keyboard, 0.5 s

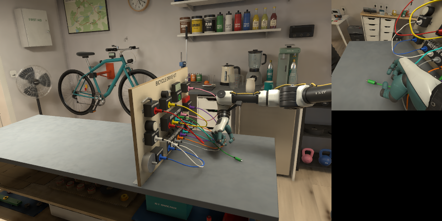R 273 496 1026, 30 87 -38, -78 0 -62, 12, tips 18 28 107, 18 66 108, 6 44 74, -10 40 65, -21 39 59. Base. Camera 560, -2 29 96, 100 5 0

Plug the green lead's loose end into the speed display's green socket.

> d30 f14 s19 q3 l1 x1
